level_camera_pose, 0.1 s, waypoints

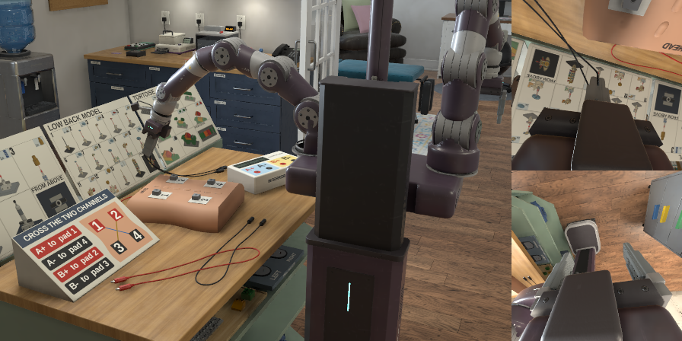R 666 476 1732, 0 100 0, 92 0 -40, 94. L -360 647 1918, -37 92 11, -31 -1 -95, 3. Base. Camera 1600, 0 35 94, 100 0 0
R667619683500600500592500460094 L410662729463592511469499405003 B500500500

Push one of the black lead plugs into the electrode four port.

L410668731463592511469499405000
